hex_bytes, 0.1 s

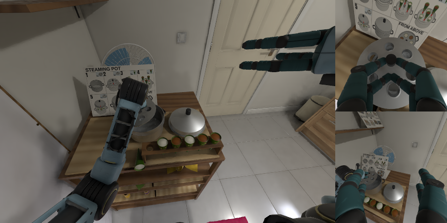R 215 88 279, -46 29 84, 88 3 47, 112, tips 19 -66 131, 19 66 131, -19 66 131, -19 -66 131. L -151 372 425, -26 77 58, 86 -9 50, 15, tips 18 15 129, 19 -16 130, -19 -5 126, -19 5 126. Base. Camera 577, 0 69 73, 100 0 0

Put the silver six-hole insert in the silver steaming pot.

8008008008008008000008008008008008008008008008008008008007A884B8508187F580BFFD800800800800800800800800800800800800800800800
